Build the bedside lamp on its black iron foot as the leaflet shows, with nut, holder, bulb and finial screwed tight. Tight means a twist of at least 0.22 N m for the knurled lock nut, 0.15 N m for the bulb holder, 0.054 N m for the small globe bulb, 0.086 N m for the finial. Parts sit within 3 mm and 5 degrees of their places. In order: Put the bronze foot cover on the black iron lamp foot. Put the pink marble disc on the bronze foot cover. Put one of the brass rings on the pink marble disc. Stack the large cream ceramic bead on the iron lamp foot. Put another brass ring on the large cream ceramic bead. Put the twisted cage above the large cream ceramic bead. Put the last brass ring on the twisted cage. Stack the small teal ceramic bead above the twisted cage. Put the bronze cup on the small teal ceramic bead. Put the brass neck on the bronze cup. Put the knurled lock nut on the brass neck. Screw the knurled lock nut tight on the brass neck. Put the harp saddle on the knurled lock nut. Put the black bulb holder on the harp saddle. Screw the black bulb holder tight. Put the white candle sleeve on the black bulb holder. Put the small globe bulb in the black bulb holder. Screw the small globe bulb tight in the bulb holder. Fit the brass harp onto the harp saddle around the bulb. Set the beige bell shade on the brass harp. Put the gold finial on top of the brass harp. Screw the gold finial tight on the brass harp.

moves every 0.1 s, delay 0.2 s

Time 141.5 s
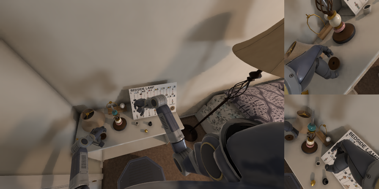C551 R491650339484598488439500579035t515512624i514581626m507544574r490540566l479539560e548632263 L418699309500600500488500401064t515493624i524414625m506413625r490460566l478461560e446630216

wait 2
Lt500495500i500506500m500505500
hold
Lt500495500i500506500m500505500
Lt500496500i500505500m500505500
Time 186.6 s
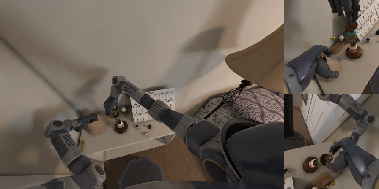C551 R448649336500600500439500420035t515522624i524572625m507571625r490540566l479539559e519601310 L408667319521598496479500402064t515493625i524413626m506414625r490460566l479461560e445631245

R501500499500500500500i500496500
Rt500504500i500496500m500494500
Rt500504500i500496500m500494500
Rt500499500i500496500m500494500
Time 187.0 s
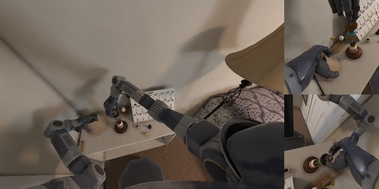C551 R448649336500600500440500420028t515525624i524569625m507567625r490540566l479539559e519601310 L408667319521598496479500402064t515493625i524413626m506414625r490460566l479461560e444631246

Ri500496500m500497500
Ri500496500m500500499
Ri500496500
Ri500496500
Ri500495500
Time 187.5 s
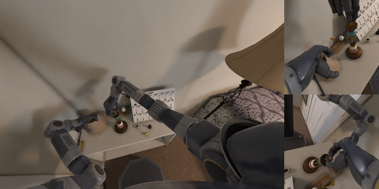C551 R448649336500600500440500420025t515524624i524564625m507564626r490540566l479539559e519601310 L408667319521598496479501402064t515493625i524413626m506414625r490460566l479461560e444631246

Rt500504499i499499499m499498499
Rt500507499i499498499m499496499r500500497l500501498
Rt500506499i499499499m500497499l500500497
Rt500506499i499497499r500500497
Rt500506499i499496499m500497499r500500497l501500498
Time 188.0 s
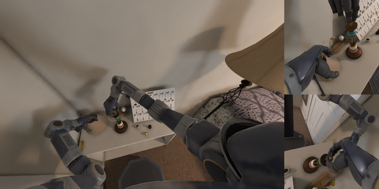C551 R448649336500600500440500420022t515525624i524562625m506564625r490540565l479539558e519601310 L408667319521598496479500402064t515493625i524413626m506414625r490460566l479461560e444631246

Rt500507499m500496499r500500497l501501498
Rl501501498
Rr500500497l500500498
Rl500500498
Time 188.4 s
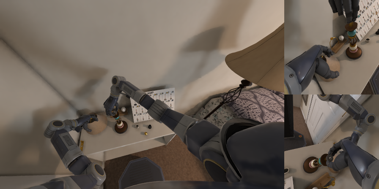C551 R448649336500600500440500420022t515526624i523562625m507564625r490540561l479540555e519601310 L408667319521598496479500402064t515493625i524413626m506414625r490460566l479461560e444631246

hold
R501499499500503500500r500501498l500501498
R501500500500519500500
R501500500500537500500
R502500500500545500500r500501499l500501499
